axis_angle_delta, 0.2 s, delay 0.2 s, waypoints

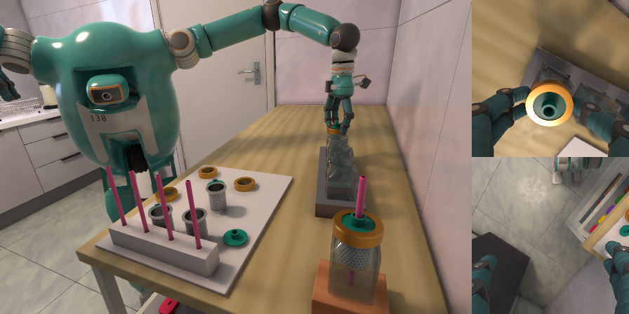R 395 -193 303, 0 0 -100, 0 100 0, 126, tips 0 -75 146, 12 74 147, -12 74 147. L 356 631 116, 0 0 -100, 99 -17 0, 48, tips 0 33 145, 12 -31 146, -12 -33 147. Base. Camera 981 178 337, -90 20 -38, 25 96 -8

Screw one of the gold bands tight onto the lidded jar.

right position: 0.0 0.0 0.0
left position: -0.1 0.0 0.0; rotation: 0.00 -0.05 -1.00 0.7; gripper: 4.8; thumb: 0.0 0.2 0.0; index: 0.0 -0.2 0.0; middle: 0.0 -0.2 0.0
base: 0.0 0.0 0.0
